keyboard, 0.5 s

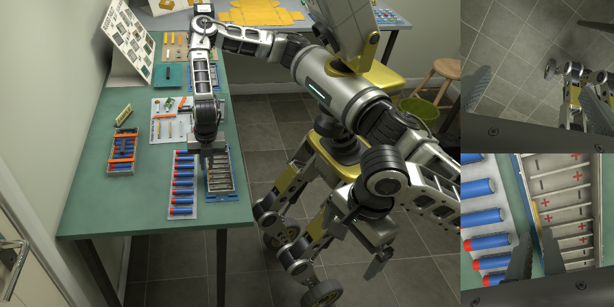R -56 756 755, 0 100 0, 99 0 11, 14. L 238 563 350, 0 100 0, -46 0 89, 110. Base. Camera 1623, 2 68 73, 100 -2 0

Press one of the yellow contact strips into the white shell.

R> a2 f16
